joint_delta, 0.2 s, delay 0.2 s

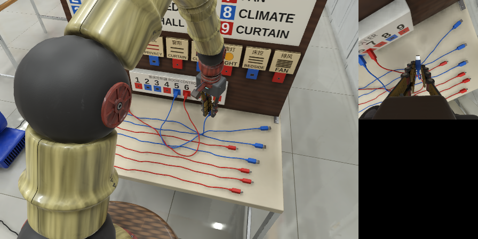R joints 15 29 30 87 -4 28 17, 631 -173 127, 10 -6 -99, -48 -88 1, 15. Torso joints 313. Camera -42 -174 820, 66 12 -74, 17 -99 -1

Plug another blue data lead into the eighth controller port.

R484527494474543499308485
